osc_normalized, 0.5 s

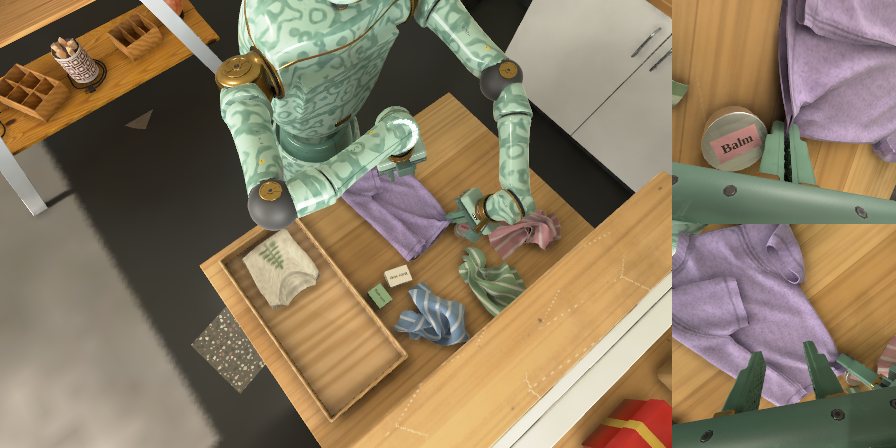R 432 -27 131, 8 18 -98, 39 90 20, 41. L 583 43 19, -39 -20 -90, -92 -1 40, 3. Base. Camera 699 -430 1011, -28 20 -94, 61 79 -1

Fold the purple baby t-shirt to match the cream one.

[-0.413, 0.226, -0.058, -0.026, 0.005, 0.417, 0.21, 0.000, 0.000, 0.000, 0.000, 0.000, 0.000, 0.94, 0.000, 0.000, 0.000]
